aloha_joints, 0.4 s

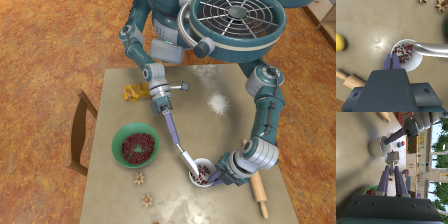R joints 74 -21 -76 56 -133 34 -53, 409 299 715, 43 80 -42, 43 23 87, 14. L joints 91 64 -87 47 99 -81 -17, 411 461 638, 26 -13 -96, 0 -99 13, 4. Torso joints 223. Camera 580 422 1249, -37 -34 -86, -67 74 0
[1.584, 1.113, -1.522, 0.819, 1.736, -1.409, -0.291, 0.06, 1.300, -0.369, -1.328, 0.981, -2.319, 0.602, -0.918, 0.18, 0.223]

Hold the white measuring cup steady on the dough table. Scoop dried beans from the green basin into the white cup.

[1.584, 1.112, -1.521, 0.817, 1.736, -1.410, -0.292, 0.00, 1.300, -0.370, -1.328, 0.980, -2.319, 0.601, -0.918, 0.00, 0.223]
